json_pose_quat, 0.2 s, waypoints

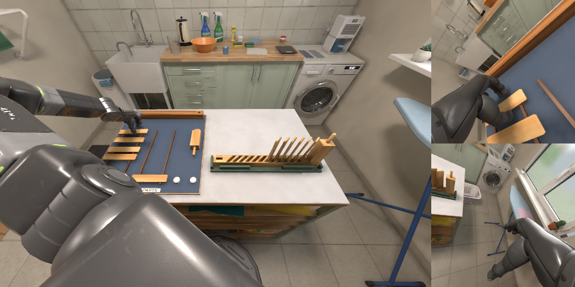R 316 -438 1194, 0 0 -100, 100 0 0, 96, tips 15 -12 123, 21 106 124, 4 106 125, -13 107 122, -28 104 102. L 270 719 895, -5 9 -99, -79 -61 -1, 39, tips 15 -20 125, 24 -74 126, 7 -74 126, -10 -40 66, -21 -39 59. Base. Head 36 48. Camera 63 46 1411, 53 39 -75, 59 -81 -1
{"right": {"position": [0.316, -0.438, 1.194], "rotation": [0.000, 0.707, 0.707, 0.001], "gripper": 0.096, "thumb": [0.015, -0.012, 0.123], "index": [0.021, 0.106, 0.124], "middle": [0.004, 0.106, 0.125], "ring": [-0.013, 0.107, 0.122], "little": [-0.028, 0.104, 0.102]}, "left": {"position": [0.270, 0.719, 0.895], "rotation": [0.028, -0.897, 0.440, 0.043], "gripper": 0.039, "thumb": [0.015, -0.020, 0.125], "index": [0.024, -0.074, 0.126], "middle": [0.007, -0.074, 0.126], "ring": [-0.010, -0.040, 0.066], "little": [-0.021, -0.039, 0.059]}, "base": [0.000, 0.000, 0.000], "head": [0.627, 0.837]}

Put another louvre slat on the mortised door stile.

{"left": {"position": [0.270, 0.719, 0.879], "rotation": [0.028, -0.898, 0.436, 0.043], "gripper": 0.040, "ring": [-0.010, -0.040, 0.065]}, "head": [0.629, 0.837]}
